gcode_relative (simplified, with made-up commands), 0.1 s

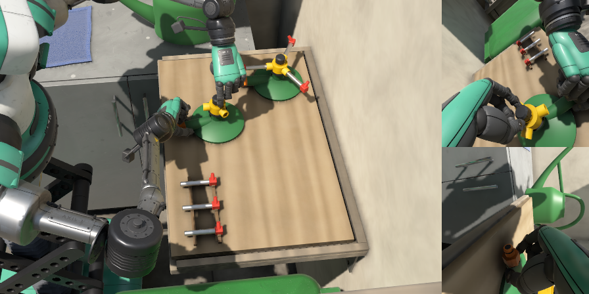R 413 144 38, 63 21 -75, -32 95 0, 9, tips 15 33 123, 15 69 125, 6 45 62, -10 43 56, -22 42 51. L 502 174 118, 0 -1 -100, -17 99 -1, 1, tips 16 -37 124, 23 -67 127, 5 -39 118, -10 -44 55, -22 -42 51. Base. Camera 436 -788 1191, 4 60 -80, 100 -6 1

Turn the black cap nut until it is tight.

T1 G91 G1 X0.0 Y0.0 Z0.0 A0.0 B0.0 C0.0 S0.0
T2 G91 G1 X0.0 Y0.0 Z0.0 A0.1 B0.1 C-0.1 S0.0
